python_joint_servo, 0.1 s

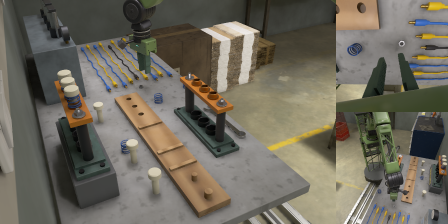R joints 9 52 84 0 45 110, 973 -147 79, 0 1 -100, 87 -49 -1, 28. Torso joints 688. Base. Camera 467 867 600, 32 -78 -53, -93 -36 -4
arm.servo_j([0.161, 0.906, 1.462, 0.007, 0.779, 1.914])
arm.gripper.move(0.028)
torso.move(0.688)
base.move(0.000, 0.000, 0.000)

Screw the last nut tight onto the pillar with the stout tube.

arm.servo_j([0.166, 0.965, 1.406, 0.002, 0.769, 1.854])
